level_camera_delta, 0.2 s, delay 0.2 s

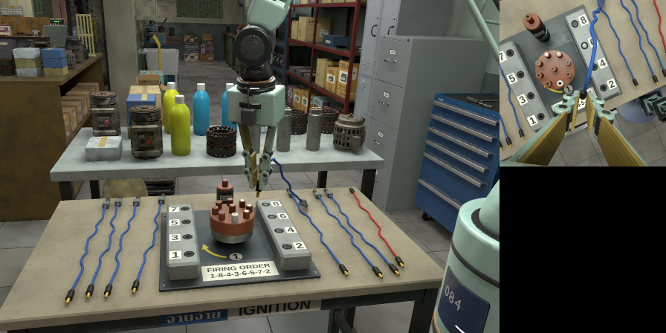R 34 400 980, 6 99 11, 93 -1 -37, 14. Base. Camera 655, 1 35 94, 100 -3 0

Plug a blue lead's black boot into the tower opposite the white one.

R436503549528513488486 B500500500
